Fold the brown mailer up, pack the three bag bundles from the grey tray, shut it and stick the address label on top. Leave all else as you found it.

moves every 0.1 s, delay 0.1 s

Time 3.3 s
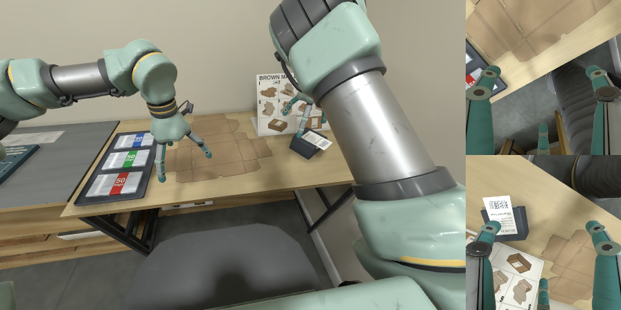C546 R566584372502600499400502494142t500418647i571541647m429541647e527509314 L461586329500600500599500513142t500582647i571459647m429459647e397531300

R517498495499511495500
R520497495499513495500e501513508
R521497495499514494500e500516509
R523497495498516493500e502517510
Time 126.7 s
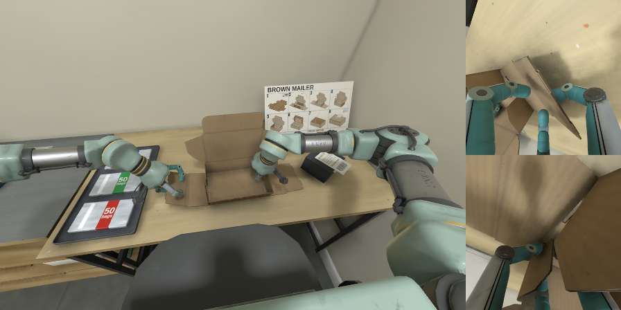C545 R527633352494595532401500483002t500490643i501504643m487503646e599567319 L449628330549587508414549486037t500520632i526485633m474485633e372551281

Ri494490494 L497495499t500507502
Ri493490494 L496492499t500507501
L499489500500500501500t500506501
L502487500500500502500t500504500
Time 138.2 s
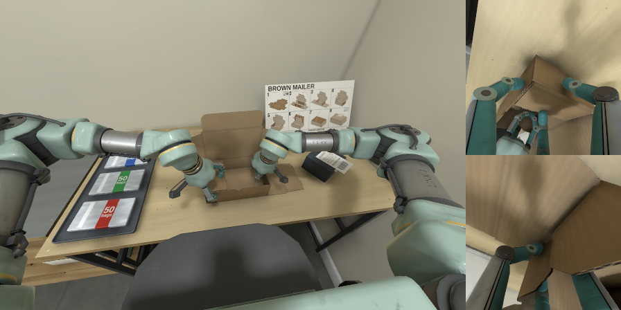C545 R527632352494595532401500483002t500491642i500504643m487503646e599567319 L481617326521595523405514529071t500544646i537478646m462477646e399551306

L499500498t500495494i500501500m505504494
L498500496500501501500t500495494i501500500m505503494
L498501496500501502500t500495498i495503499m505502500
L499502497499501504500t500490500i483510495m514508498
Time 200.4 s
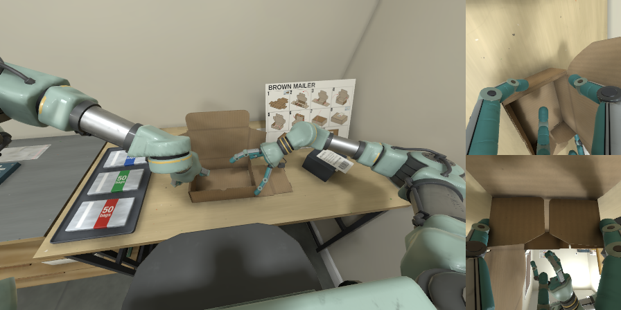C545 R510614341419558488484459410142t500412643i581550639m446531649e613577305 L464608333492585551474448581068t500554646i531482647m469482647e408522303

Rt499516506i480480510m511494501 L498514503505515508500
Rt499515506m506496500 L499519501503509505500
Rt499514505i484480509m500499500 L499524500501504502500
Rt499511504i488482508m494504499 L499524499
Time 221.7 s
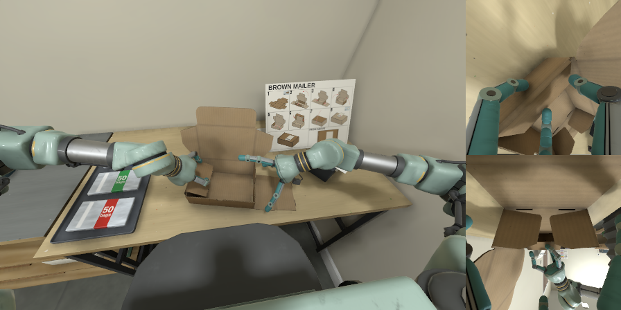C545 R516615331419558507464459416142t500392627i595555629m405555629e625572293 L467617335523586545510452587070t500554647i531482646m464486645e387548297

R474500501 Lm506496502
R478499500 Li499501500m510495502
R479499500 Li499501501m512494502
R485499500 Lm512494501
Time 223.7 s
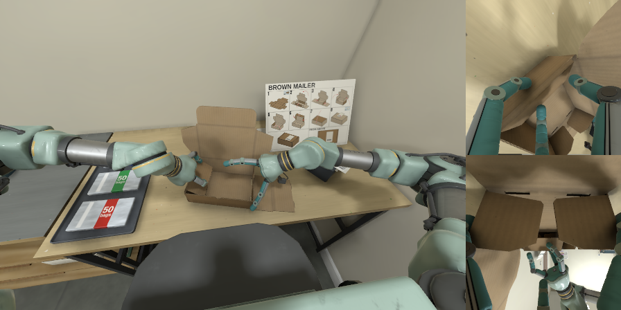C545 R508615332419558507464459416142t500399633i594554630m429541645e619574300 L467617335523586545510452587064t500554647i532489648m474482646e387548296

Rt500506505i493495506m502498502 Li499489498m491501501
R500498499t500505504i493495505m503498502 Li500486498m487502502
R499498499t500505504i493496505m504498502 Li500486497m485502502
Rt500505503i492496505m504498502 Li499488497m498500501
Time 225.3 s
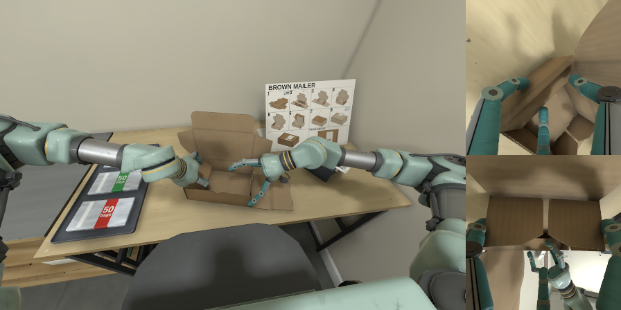C545 R509615333419558508463460416142t500410641i581549638m454527652e620574299 L467618337511584553511446584068t500554647i533483647m469482647e394547302

Rt499515506i482484509m505497500 L502504500505497503500i489493496
Rt499516506i480483510m505497500 Li487494496
Rt499514506i482484510m502499501 Li486497497m501499499
Rt499512505i485485509m496502500
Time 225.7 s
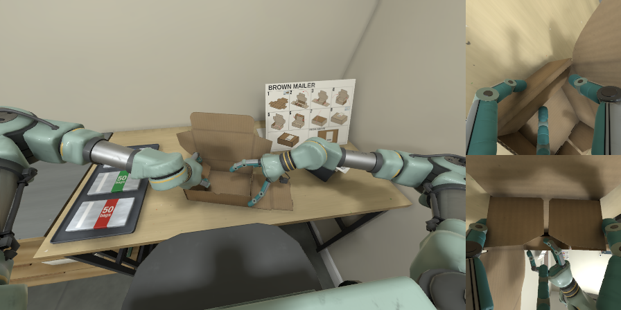C545 R509615333419558508463460416139t500410641i582549637m459524652e620574299 L467619338507582557510443582068t500554647i532479645m470482647e397547304

Rt499510504i487487508m492505500
Rt499508504i489488507m490506499 Li495505502m506504502
Rt499508504 L501500498
Rt499509504
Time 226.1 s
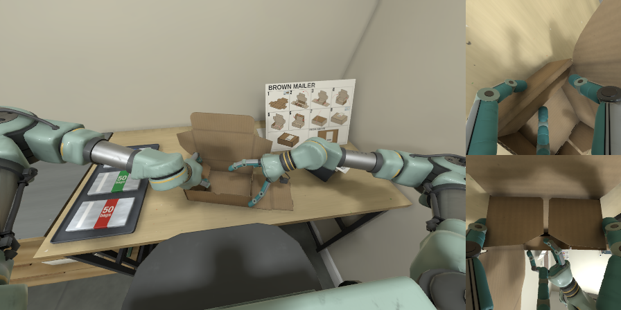C545 R509615333419558508463460416142t500408640i583548637m450529652e620574299 L467619338507582556510443582066t500554647i533482647m472484648e397547304

Rt499511505i488488507m499500500
Rt499513506i486487508m503498501 Li493503501m502500500
Rt499513506m504498501 Li494503501m501500500
Rt499514506i484486509m506497501 Li494503501
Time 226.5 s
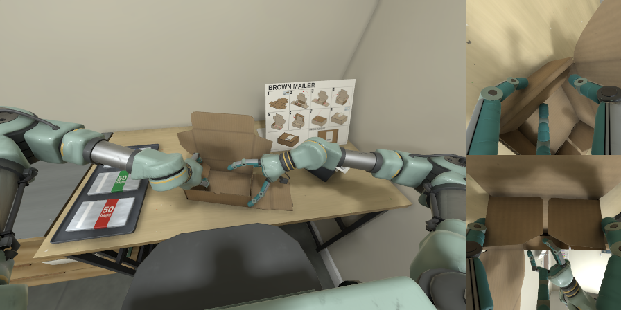C545 R508615333419558508463459416142t500408641i582548638m450529652e620574299 L467619338507582556510443582065t500554647i534483649m474486648e397547304

Rt499516506i483484509m507496500
Rt499516506i482483509
Rt499514506i483483509
Rt499513505i484483509m499500500
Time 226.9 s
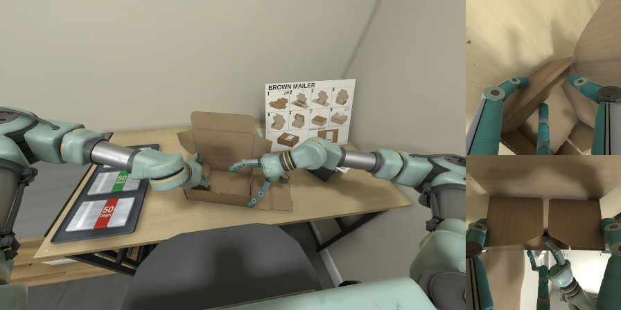C545 R508615333419558508463459416142t500409641i582549638m456525652e620574299 L467619338507582556510443582065t500554647i534484650m474486648e397547304

Rt499512505i486484508m497502500
Rt499511505i487485508m495503500
Rt498510505i488486508m495503500
Rt498510504i489486507m495503499
Rt498510504 L498500499
Rt498511505i488486508m499500500 L496500500
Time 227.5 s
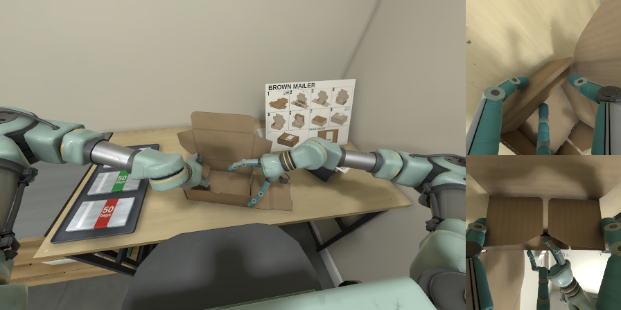C545 R508615332419558508463459416142t500408640i582548638m451528652e620574299 L467619338507582556510443582065t500554647i534484650m474486648e397547304

Rt498511505 L494500500
Rt498511505i488486507 L494500500
Rt498511505i489486507 L494500499i496502500
Rt498511505 L494499499i497503501m502500500
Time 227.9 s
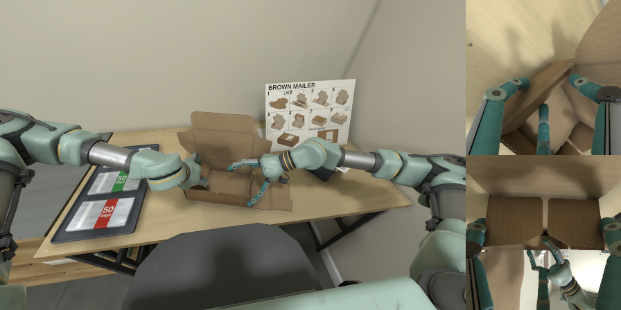C545 R508615332418557508463459416142t500408640i582548638m450528652e620574299 L466620338507582556510443582063t500554647i531485650m473486649e395547303

Rt498512505m501500500 L494499499
Rt498512505i488485507 L494499500i497503501m502500500
Rt498512505m502499500 L494499500
Rt498511505 L494499500
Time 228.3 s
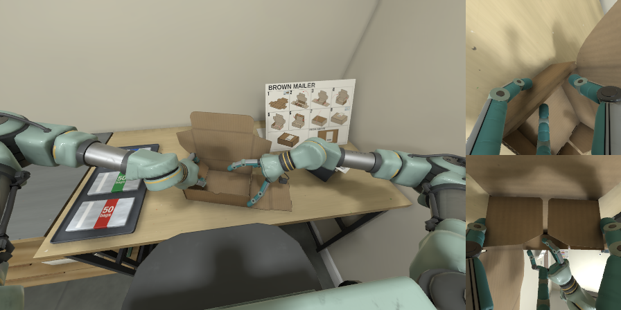C545 R508615332418557508464459416142t500409640i582548638m451528652e620574299 L464620338507582557510443582061t500554647i528488651m473485649e393547301

Rt498511505i489485507 L494499499
Rt498511505m499500500 L495499499m502500499
Rt498511505i490485507m499501500
Rt498511505
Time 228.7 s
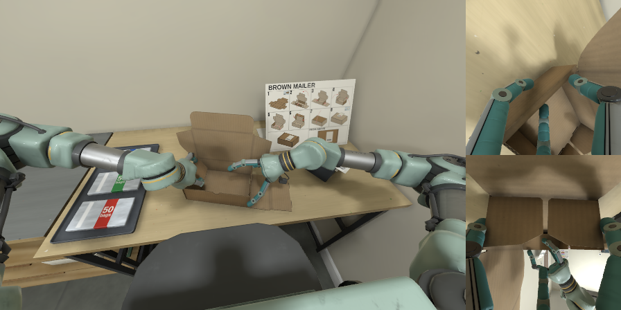C545 R508615332418557508464459416142t500409641i582548638m452528652e620574299 L462620338507582557510443582060t500554647i527489651m473485649e392547300

Rt498511505m499501500
Rt498510505i490486507 L499499499
Rt498510505
Rt497510505
Rt497512505i488485507m501499500 Lt500501501
Rt497512505
Rt497512505i487484508m502499500
Rt497511504 Lt500499499i485504496m499499498
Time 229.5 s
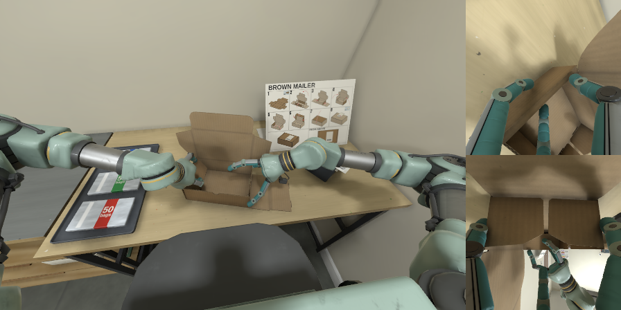C545 R508615332418557508463459416142t500410641i583548638m452528652e620574299 L462620338507582557510443582060t500555647i527489651m473485649e392547300

Rt497511504 Li483505495m504501498
Rt497510504 Lt500498498i484506494m507503502
Rt497510504i488484507m499500500 Lt500499500i485507493
Rt497509504i488485507m498501500 Li485506493
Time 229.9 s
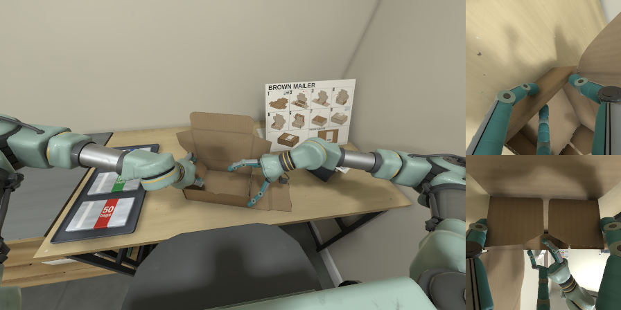C545 R508615332418557507464459416142t500410641i583548638m452528652e620574299 L462620338507582556510443582050t500554646i515492648m475487650e392548300

Rt497509504i489486507 Lt500500501i484505492
Rt497509504 Lt500499501i484504492
Rt497510504
Rt497510505i488485508m501500500 Lt500498501
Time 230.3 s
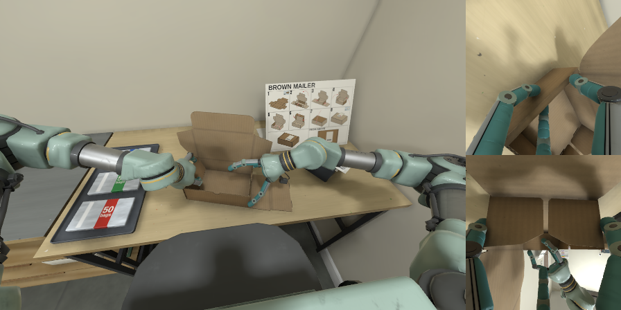C545 R508615332419558507463459417142t500409641i583548638m451528652e620574299 L462620338507582557510443581048t500555647i512493647m476487651e392548300

Rt497511505
Rt497511505
Rt497512505i487485508m501499500 L501498499500500500500
Rt497511505
Rt497511505
Rt497510505
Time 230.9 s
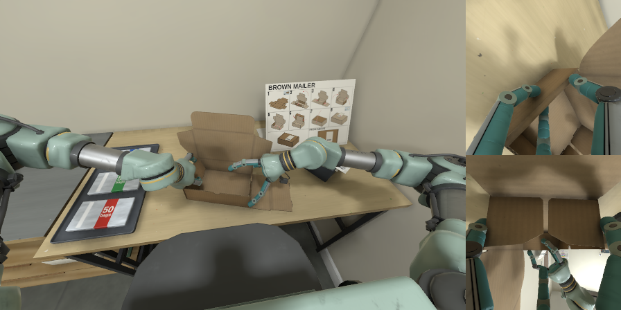C545 R508615332419558507463459417142t500409641i583547638m452528652e620574299 L461620338507582557510443581047t500555647i512493647m476487651e392547300

Rt498506503i493492505
Rt500501500i499499500
Rt500499500i501501499m499501500
Rt500498500i502501498m497502501
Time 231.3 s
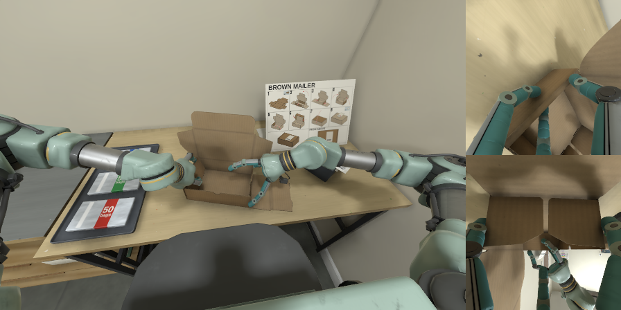C545 R508615332419558507463459417142t500407640i585549637m452528652e620574299 L461620338507582557510443581046t500555647i510493646m476487651e392547300

Rt500497499i503501498m496502501
Rt500495496i506503496m486508497
Rt500491491i512507491m471517487 Lt500500498
Rt500491491i511507491m469518484 Li489504494m504501499
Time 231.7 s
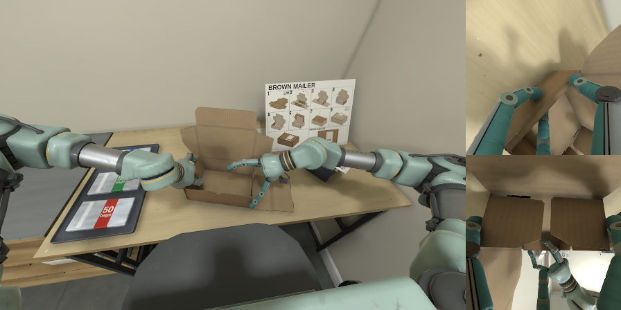C545 R508615332419558508463459417142t500397633i594554630m432539647e620574299 L462620338507582557510443581042t500554647i505495643m477487651e392547300

Rt500494493i506504495m475514485 L501499499t500500497i490502495
Rt500499497i499500500m486508490 Lt500500499m505501499
Rt500504503m493504494 Lt500500501i493501496
Rt500505505i496498503m496502497 Li493501496m505501499
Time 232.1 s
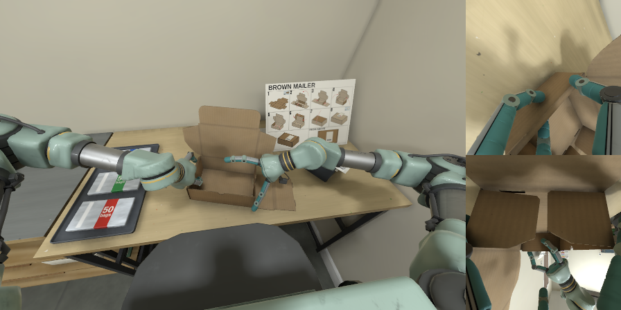C545 R508615332418557507464459416142t500394628i595555629m414550635e620574299 L462620338507582557510443581040t500554645i501495642m478488651e392548300

Rt500505505i496498503
Rt500505504i495497503
Rt500505504i496497503
Rt500504504i497498502 Li491502494
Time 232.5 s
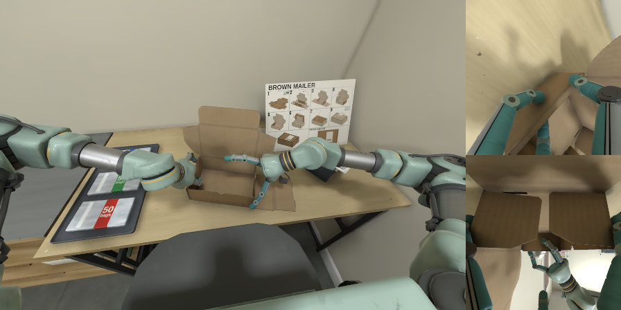C545 R508615332419558508463459417142t500397632i589552633m412551634e620574299 L462620338507582557510443582040t500554646i501495642m479488651e392548300

R497498498500500500500t500501501m501500500 Li490502493
R495498499500501500500t500503501i496497503m505498503
R493498500500502500500t500503502i495497504m506497504
R491498501500503500500t500503502i496498503m503498503 L501498499i491502494
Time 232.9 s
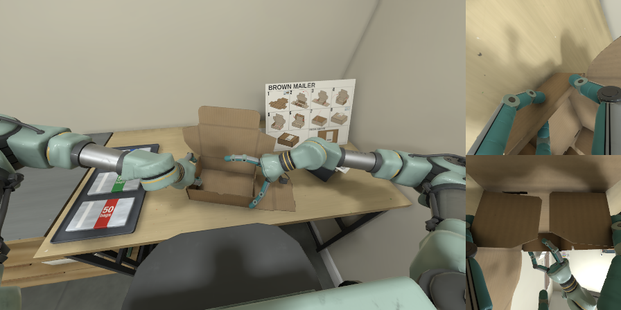C545 R508615333419558509462459417142t500397632i589551633m415549636e620574300 L461620338507582557510443582040t500554646i501495641m479488651e392548300

R491498501501504501500m501499501
R490498501501505501500t500501501i497499502m499501499
R490498502501505501500t500501500i497500502m498501498
R490498502501505501500i497500502
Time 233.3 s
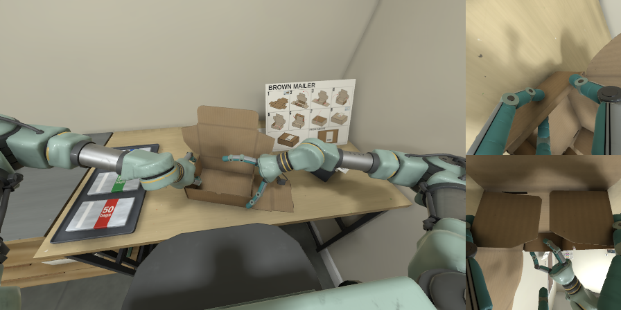C545 R506615333419558512458459419142t500397632i591551632m416549636e619575301 L461620339506582557509443582041t500555646i506496643m479488650e392547300

R491498503501504501500t501500500m498501499 Lt500499501m501500500
R493498503501504501500t500501501i493499504m501499501 Lt500498501
R494498503t500504503i490497507m504498503 Lt500497501m500499500
Lt500495500i482501490
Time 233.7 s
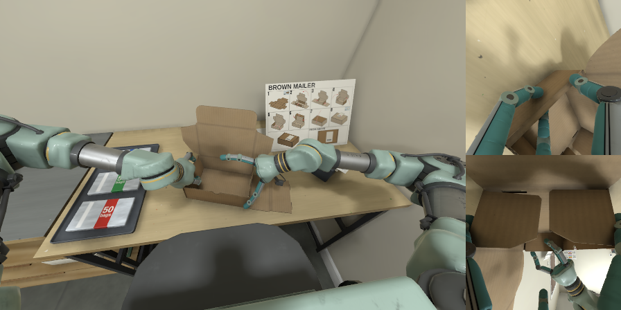C545 R504615333420558514456458420142t500398632i592551632m416548637e618575301 L461620339506582557509443581044t500555647i509496645m478488651e391548300

Ri490498506m503498502 Lm500500499
R496498502t501502501
Rt501500501i490499506m499500500
Rt501499500i493499505m498501499
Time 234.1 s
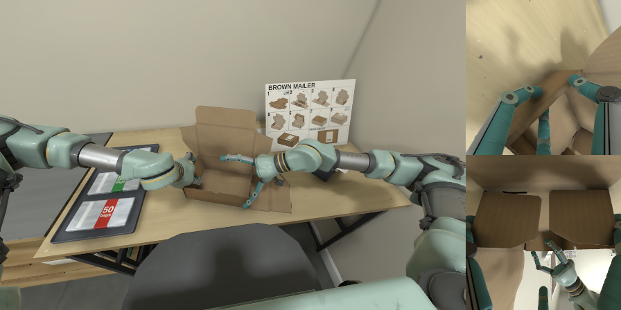C545 R504615333420558514456459420142t500398632i591551632m418547638e618576302 L461620339506582557509443581044t500554647i509496645m477488650e391548300

Rt501502501i489498506m501500500
R497498502t501503502m502499501
R498498502t501503502i489497507
R499498502t501502502
